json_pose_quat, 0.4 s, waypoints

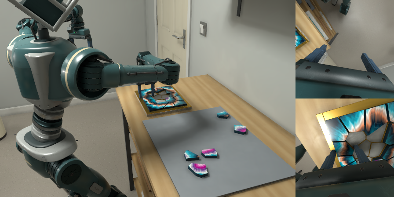R 486 -84 35, 0 0 -100, 82 -57 0, 59. L 354 254 258, 0 0 -100, -23 97 0, 110. Base. Camera -420 -891 619, 67 59 -45, 65 -76 -4
{"right": {"position": [0.486, -0.084, 0.035], "rotation": [0.000, 0.886, 0.463, 0.002], "gripper": 0.059}, "left": {"position": [0.354, 0.254, 0.258], "rotation": [0.002, -0.114, 0.993, 0.000], "gripper": 0.110}, "base": [0.000, 0.000, 0.000]}

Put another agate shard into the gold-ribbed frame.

{"right": {"position": [0.486, -0.084, 0.043], "rotation": [-0.001, 0.886, 0.463, 0.001]}}
